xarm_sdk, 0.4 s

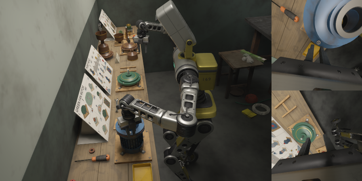R 329 -419 282, 0 0 -100, -98 19 0, 44. L 352 387 198, 0 0 -100, -88 -48 0, 19. Base. Camera 195 1229 1064, 11 -81 -57, -99 -8 -8
right.set_servo_cartesian([329.1, -419.2, 282.0, 179.9, 0.0, -100.9])
right.set_gripper_position(337)
left.set_servo_cartesian([352.5, 386.6, 198.2, -179.9, 0.1, -61.6])
left.set_gripper_position(147)
base.move(0.0, 0.0, 0.0)

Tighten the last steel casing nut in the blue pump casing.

right.set_servo_cartesian([329.2, -419.2, 281.9, 179.9, 0.0, -100.9])
left.set_servo_cartesian([359.5, 372.2, 198.2, -179.9, 0.1, -60.3])
base.move(-0.1, 0.0, 0.0)
